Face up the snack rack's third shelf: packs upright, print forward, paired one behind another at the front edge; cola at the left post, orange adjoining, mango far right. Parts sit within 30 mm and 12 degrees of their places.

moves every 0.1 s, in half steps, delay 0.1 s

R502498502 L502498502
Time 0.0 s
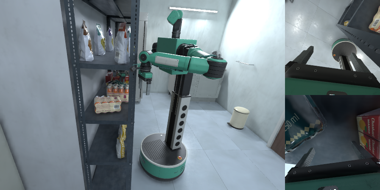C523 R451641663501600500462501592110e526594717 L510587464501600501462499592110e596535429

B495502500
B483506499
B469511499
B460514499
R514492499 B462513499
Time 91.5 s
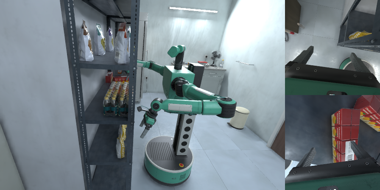C523 R453628684471594521442466574105e539593732 L510649442461592498496500600110e621587422

R460506558484516479500
R481500550480514479500
R501498536478512480500
R518506521480508481500e502496498
R526518509485506485500
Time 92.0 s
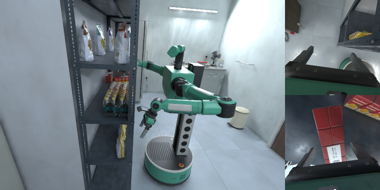C523 R445630698493599507448490585105e533594729 L509649442461592498496500600110e621587422

R519526505492502491500
R509530502
R502528502
R502522500
R502512500
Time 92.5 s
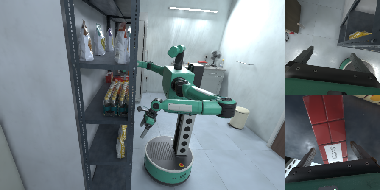C523 R448637699500600500450500586105e535595730 L509649442461592498496500600110e621587422

hold
hold
R502498500500500500460
R502498500500500500460
R502498500500500500460
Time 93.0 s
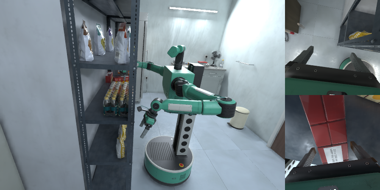C523 R448639699500600500450500586095e535596730 L509649442461592498496500600110e621587422

R502498500498500500479
R502496500500500502490
R502490500500500502490
R502482500500500502490
R502474500500500502490
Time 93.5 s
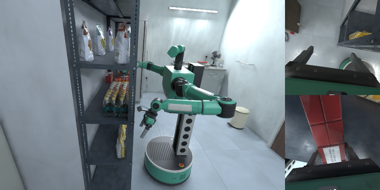C523 R448639699501600500450500587065e535596730 L509649442461592498496500600110e621587422

R502468500
R504472497
R503470495
hold
hold
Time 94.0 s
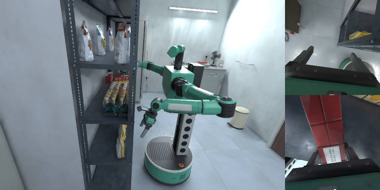C523 R448636699500600500450500587065e535595730 L509649442461592498496500600110e621587422

hold
R504488499
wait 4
R504486497
R506484497
hold
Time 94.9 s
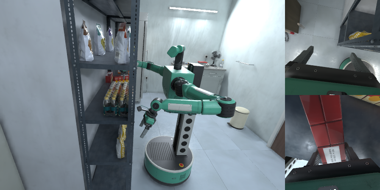C523 R448635699500600500450500587065e535595730 L509649442461592498496500600110e621587422

hold
hold
R503486518500488500500
R505486540500474500500
R508488555500468500500
